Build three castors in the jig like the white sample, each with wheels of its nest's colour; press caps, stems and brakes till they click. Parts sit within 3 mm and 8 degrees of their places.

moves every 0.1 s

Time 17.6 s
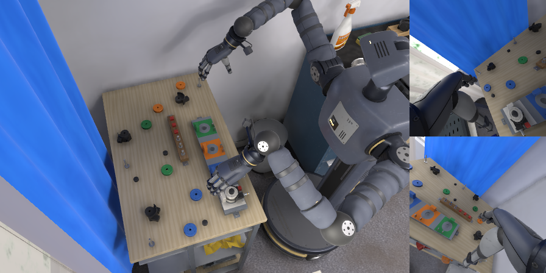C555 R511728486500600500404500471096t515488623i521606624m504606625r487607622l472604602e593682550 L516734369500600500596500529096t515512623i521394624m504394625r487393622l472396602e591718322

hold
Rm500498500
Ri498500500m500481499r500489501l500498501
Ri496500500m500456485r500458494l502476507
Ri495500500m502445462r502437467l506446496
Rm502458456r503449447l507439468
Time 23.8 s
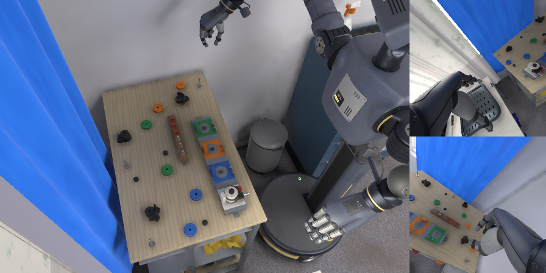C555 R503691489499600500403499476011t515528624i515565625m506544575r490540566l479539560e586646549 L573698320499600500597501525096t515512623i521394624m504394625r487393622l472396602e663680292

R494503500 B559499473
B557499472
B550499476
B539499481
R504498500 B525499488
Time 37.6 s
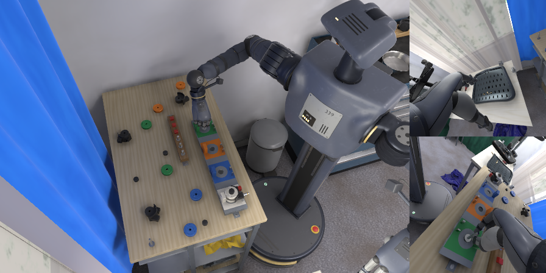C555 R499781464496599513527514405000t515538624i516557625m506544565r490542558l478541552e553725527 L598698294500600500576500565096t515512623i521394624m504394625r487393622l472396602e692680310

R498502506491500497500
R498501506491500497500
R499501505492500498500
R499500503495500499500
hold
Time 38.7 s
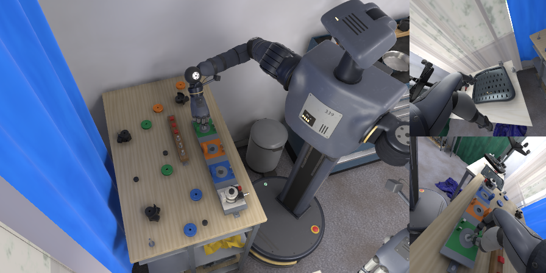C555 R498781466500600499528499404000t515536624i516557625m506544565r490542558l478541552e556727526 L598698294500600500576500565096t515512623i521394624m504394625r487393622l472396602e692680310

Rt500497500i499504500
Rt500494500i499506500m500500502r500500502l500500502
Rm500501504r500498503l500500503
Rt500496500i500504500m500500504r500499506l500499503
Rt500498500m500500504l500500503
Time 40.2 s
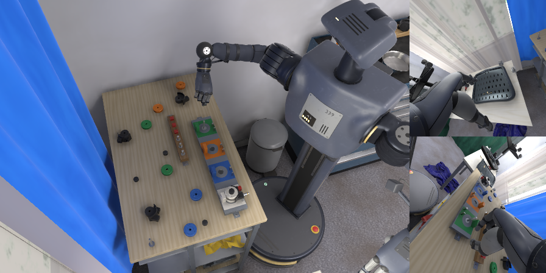C555 R497768489473596494521500402011t515528624i516565625m506544574r490540566l479540559e578733520 L599698294500600500576500565096t515512623i521394624m504394625r487393622l472396602e692680310

R497505553499503508500
R496505553500503501500
R495505552502503493500
R493505550503503487500
R493505548503504485500
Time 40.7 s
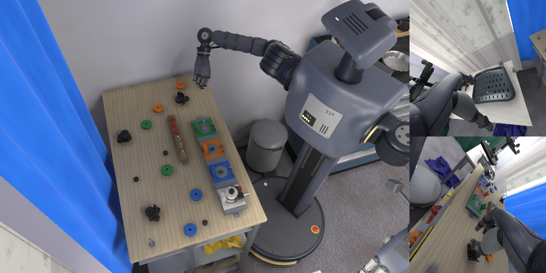C555 R495771515472596495516499401011t515528624i516565625m507544574r490540566l478539559e574728525 L599698294500600500576500565096t515512623i521394624m504394625r487393622l472396602e692680310

R493505545503504484500
R494506541504503486500
R496507532503501488500
R498509521502501491500
R499502502500500500500
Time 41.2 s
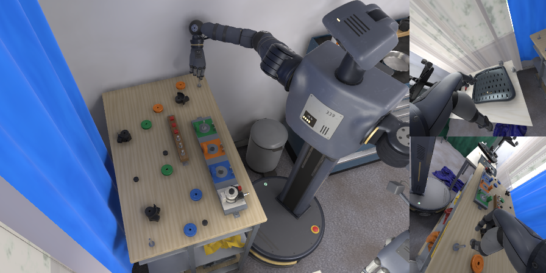C555 R494773531491600499512500401011t515528624i516565625m507544574r490540566l478539559e563722529 L599698293500600500576500565096t515512623i521394624m504394625r487393622l472396602e692680310

hold
hold
hold
hold
R500500498500504500500
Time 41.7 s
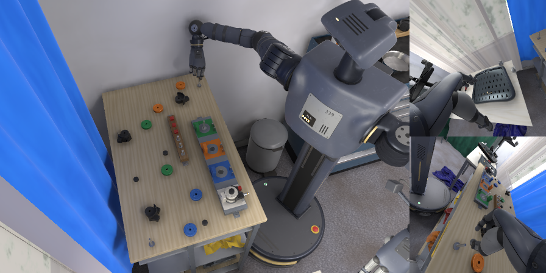C555 R494773532492600499512500401011t515528624i516565625m507544574r490540566l478539559e563722529 L599698294500600500576500565096t515512623i521394624m504394625r487393622l472396602e692680310

R501499495500508500500
R502498492500513500500
R503497491500516500500
R503497493500518500500
R502498495500518500500
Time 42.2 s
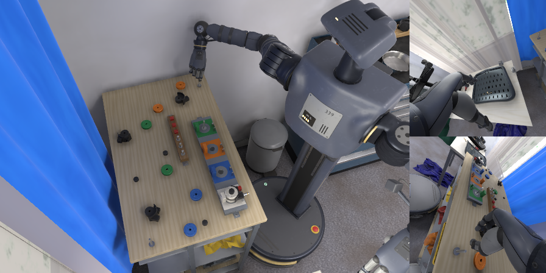C555 R495772529492600501488500401011t515528624i516565625m507544574r490540566l478539559e571725527 L598698294500600500576500565096t515512623i521394624m504394625r487393622l472396602e692680310

R501499499499518499500e512512491
R500500502499518498500e507516489
R500501505498518497500
R499501506498518497500
R499501508499518497500
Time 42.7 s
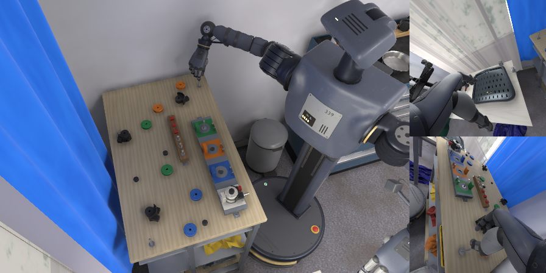C555 R495772530497600501455499411011t515528624i516565625m507544574r490540566l478539559e575731522 L598698294500600500576500565096t515512623i521394624m504394625r487393622l472396602e692680310

R498501508499518497500
R498503510499518498500
R498505511500518499500
R498506511500517499500
R497507510500516500500
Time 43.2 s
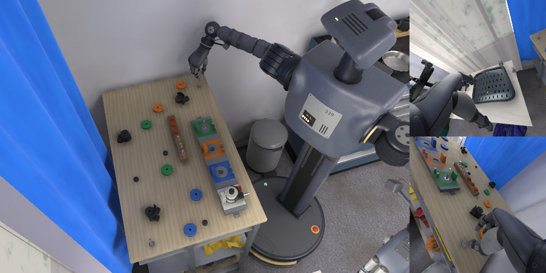C555 R494774535500600500429500430011t515528624i516565625m507544574r490540566l478539559e578733520 L598698294500600500576500565096t515512623i521394624m504394625r487393622l472396602e692680310

R498506508500513500500
R498504505500509500500
R499502503
hold
hold
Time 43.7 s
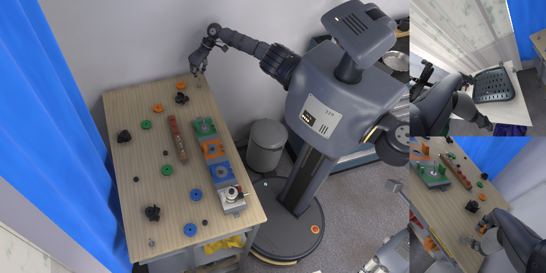C555 R493776538500600500419500441011t515528624i516565625m507544574r490540566l478539559e579734519 L598698294500600500576500565096t515512623i521394624m504394625r487393622l472396602e692680310

hold
R500509501501500500500
R499518502
R499521502
R499518501
R500511500
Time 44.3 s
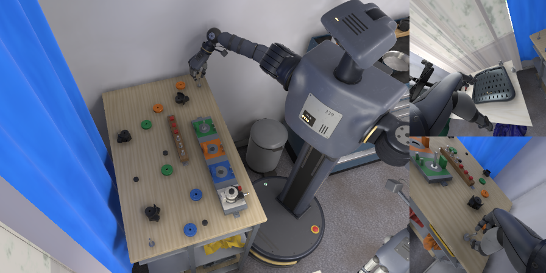C555 R493784539501600500419501441011t515528624i516565625m507544574r490540566l478539559e578737517 L598698294500600500576500565096t515512623i521394624m504394625r487393622l472396602e692680310

hold
hold
hold
Rt500504500i500496500
hold
Ri500496500
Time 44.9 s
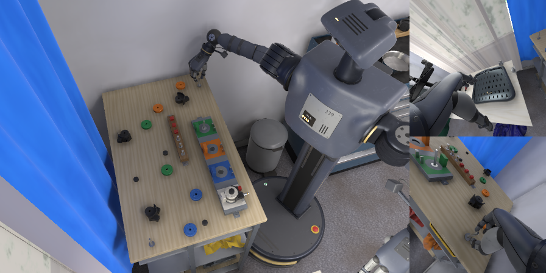C555 R493785539500600500419501441007t515531624i516562625m507544574r490540566l478539559e578737517 L598698294500600500576500565096t515512623i521394624m504394625r487393622l472396602e692680310

Rt500503500i500496500
Rt500503500i500496500
Ri500496500
Rt500503500i501496500
Rt500503500i501495500
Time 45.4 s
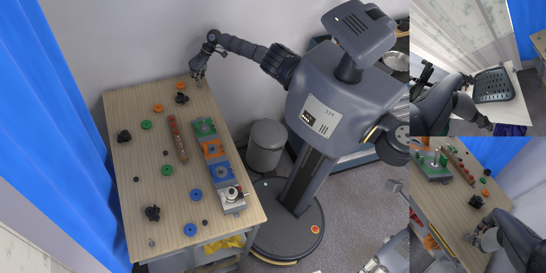C555 R493785539500600500419501441001t515535624i516557625m507544574r490540566l478539559e578737517 L598698294500600500576500565096t515512623i521394624m504394625r487393622l472396602e692680310

Rt500503500i501495500
Rt500499500i500499499
Rt500504499i500495498m500500499r500500499l501500499
Rt501507498i501494497m500500497r500500497l501500497
R500494499500499500500t501508498
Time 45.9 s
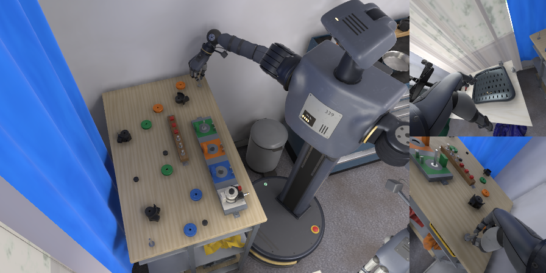C555 R493785539500600500419501441000t515536624i516555625m507544573r490540565l479539558e578737517 L598698294500600500576500565096t515512623i521394624m504394625r487393622l472396602e692680310

R501482498500496500500i501494498m500500497r500500497l501500497
R502471489501493500500m500500497r500500497l501500498
R504467476501490500500m500500497l500501498
R505472466501486499500m500500497r500500497l500501498
R506481463501483498500
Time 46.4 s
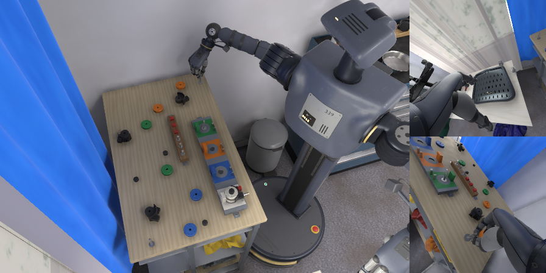C555 R494772530500600502429502429000t515536624i516555625m507544568r490540561l479540554e581733519 L599698294500600500576500565096t515512623i521394624m504394625r487393622l472396602e692680310

R505489459501481498500m500500497r500501498l500501498
R506493453501481499500
R507494448501482499500
R509495445501483499500m500500498r500501499
R509495444501483499500
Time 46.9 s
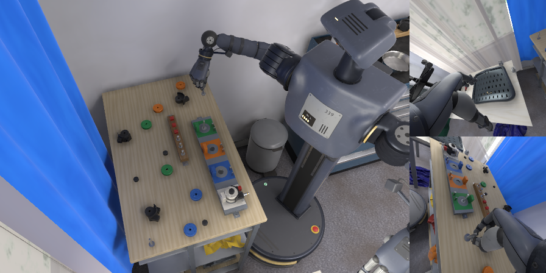C555 R498767504501600506457506410000t515536624i516555625m507544565r490541559l478541552e581733520 L598698294500600500576500565096t515512623i521394624m504394625r487393622l472396602e692680310

R508495444501484499500
R507495444501484499500
R507495444501483499500
R508495444501483500500
R508495445501484500500
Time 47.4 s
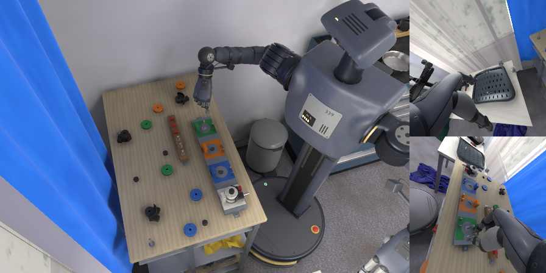C555 R502765474500600510487510401000t515536624i516555625m507544564r490541558l478541552e572734521 L598698294500600500576500565096t515512623i521394624m504394625r487393622l472396602e692680310

R508496445501484500500
R508496446501483500500e457504497
R507499450501482500500
R505502458501481500500
R505511464501484499500
